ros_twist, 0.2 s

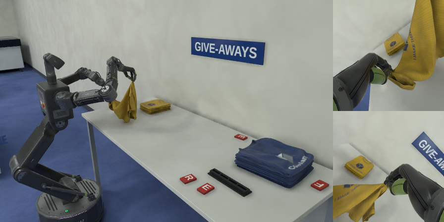R 543 -210 363, 29 4 -96, 95 11 29, 0, tips 14 52 119, 21 53 125, 2 56 126, -12 50 122, -28 51 109. L 457 -6 209, 13 0 -99, -99 -9 -13, 0, tips 14 -52 119, 23 -55 125, 4 -55 124, -13 -50 122, -27 -52 109. Base. Camera -386 -2026 828, 53 78 -34, 82 -57 -3

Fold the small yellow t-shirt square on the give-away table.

right_twist: {linear: {x: -0.063, y: -0.086, z: 0.012}, angular: {x: 0.00, y: 0.03, z: -0.07}}
right_gripper: {position: 0.000}
right_thumb: {thumb_x: 0.000, thumb_y: 0.000, thumb_z: 0.000}
right_index: {index_x: 0.000, index_y: 0.000, index_z: 0.000}
right_middle: {middle_x: 0.000, middle_y: 0.000, middle_z: 0.000}
right_ring: {ring_x: 0.000, ring_y: 0.000, ring_z: 0.000}
right_little: {little_x: 0.000, little_y: 0.000, little_z: 0.000}
left_twist: {linear: {x: -0.006, y: 0.048, z: 0.103}, angular: {x: -0.01, y: -0.08, z: -0.04}}
left_gripper: {position: 0.000}
left_thumb: {thumb_x: 0.000, thumb_y: 0.000, thumb_z: 0.000}
left_index: {index_x: 0.000, index_y: 0.000, index_z: 0.000}
left_middle: {middle_x: 0.000, middle_y: 0.000, middle_z: 0.000}
left_ring: {ring_x: 0.000, ring_y: 0.000, ring_z: 0.000}
left_little: {little_x: 0.000, little_y: 0.000, little_z: 0.000}
cmd_vel: {linear: {x: 0.000, y: 0.000}, angular: {z: 0.00}}
